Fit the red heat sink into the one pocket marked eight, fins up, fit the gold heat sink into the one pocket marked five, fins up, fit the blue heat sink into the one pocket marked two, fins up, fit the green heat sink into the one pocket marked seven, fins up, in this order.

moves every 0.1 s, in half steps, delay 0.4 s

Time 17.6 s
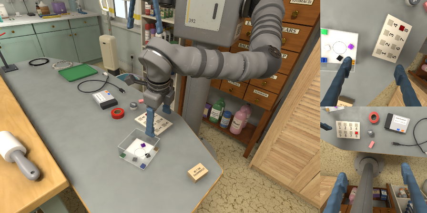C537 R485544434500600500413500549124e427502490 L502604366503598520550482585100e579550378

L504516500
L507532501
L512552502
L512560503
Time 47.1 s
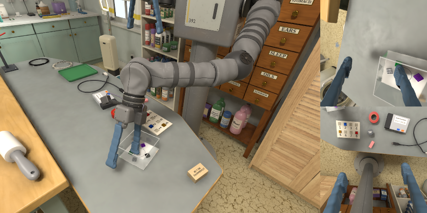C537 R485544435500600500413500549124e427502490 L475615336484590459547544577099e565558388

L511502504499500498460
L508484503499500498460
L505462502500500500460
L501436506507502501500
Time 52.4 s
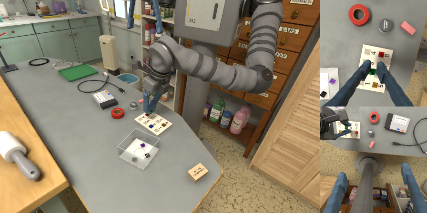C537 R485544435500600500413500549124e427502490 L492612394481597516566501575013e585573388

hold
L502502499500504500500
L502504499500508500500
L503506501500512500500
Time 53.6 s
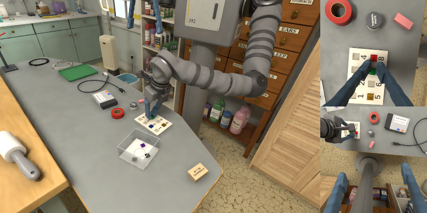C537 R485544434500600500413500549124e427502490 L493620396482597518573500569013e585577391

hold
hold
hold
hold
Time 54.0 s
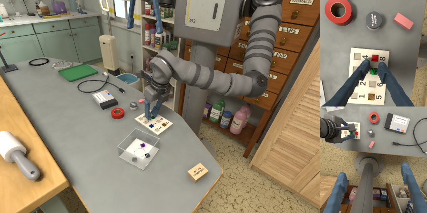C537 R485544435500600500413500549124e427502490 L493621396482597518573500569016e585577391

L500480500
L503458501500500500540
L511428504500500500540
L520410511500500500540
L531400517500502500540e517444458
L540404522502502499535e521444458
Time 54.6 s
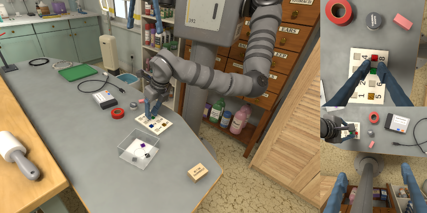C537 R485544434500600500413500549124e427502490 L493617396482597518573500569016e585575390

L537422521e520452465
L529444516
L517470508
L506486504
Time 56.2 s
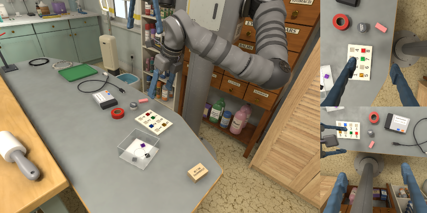C537 R485544434500600500413500549124e427502490 L502593401482597519573500568080e591561379

done
